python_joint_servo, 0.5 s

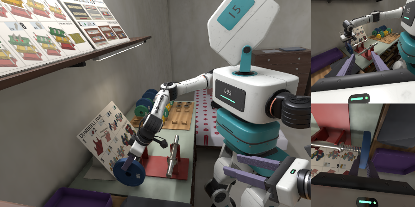R joints 89 -5 -93 57 57 -88 93, 642 -11 144, 49 -27 -83, 49 87 0, 24. L joints 79 116 -87 123 -15 60 -89, 326 285 284, 36 -88 -30, -93 -38 0, 64. Torso joints 356. Base. Camera 638 640 695, -22 -89 -40, -96 28 -10
right.servo_j([1.559, -0.083, -1.631, 1.003, 0.995, -1.538, 1.626])
right.gripper.move(0.024)
left.servo_j([1.385, 2.025, -1.510, 2.144, -0.269, 1.047, -1.546])
left.gripper.move(0.064)
torso.move(0.356)
base.move(0.000, 0.000, 0.000)

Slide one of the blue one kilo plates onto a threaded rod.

right.servo_j([1.564, -0.058, -1.626, 1.050, 0.994, -1.556, 1.642])
right.gripper.move(0.009)
left.servo_j([1.385, 2.028, -1.510, 2.146, -0.269, 1.047, -1.547])
